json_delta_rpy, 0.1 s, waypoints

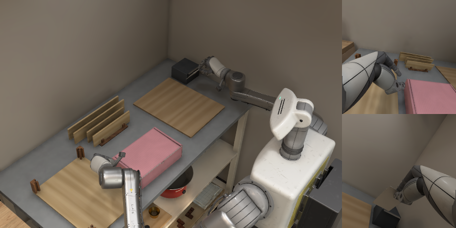R 767 -530 187, 77 -13 -63, 62 -9 78, 0, tips 17 43 133, 18 54 135, 7 48 68, -11 46 61. L 679 202 170, 17 -72 -67, -98 -22 -1, 10, tips 16 -32 134, 17 -70 136, 7 -47 80, -11 -43 71. Base. Camera -221 997 1501, 45 -59 -67, -78 -63 4

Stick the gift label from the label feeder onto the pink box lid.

{"right": {"position": {"x": -11.9, "y": 56.4, "z": -0.4}, "rotation": {"roll": 0.3, "pitch": 0.4, "yaw": 0.4}, "thumb": {"thumb_x": 0.6, "thumb_y": 11.0, "thumb_z": -3.5}, "index": {"index_x": 2.0, "index_y": -11.2, "index_z": -4.4}, "middle": {"middle_x": 0.0, "middle_y": -0.6, "middle_z": 0.8}, "ring": {"ring_x": 0.0, "ring_y": 0.0, "ring_z": -0.2}}, "left": {"position": {"x": 0.0, "y": 0.4, "z": -0.4}, "rotation": {"roll": -0.1, "pitch": 0.0, "yaw": -0.4}, "thumb": {"thumb_x": -0.2, "thumb_y": -0.1, "thumb_z": 0.0}, "index": {"index_x": -0.2, "index_y": -1.3, "index_z": -0.9}, "middle": {"middle_x": 0.0, "middle_y": -0.1, "middle_z": 0.1}, "ring": {"ring_x": 0.0, "ring_y": 0.0, "ring_z": 0.1}}, "base": {"forward": -0.6, "left": 0.1, "turn_left": 0.0}}
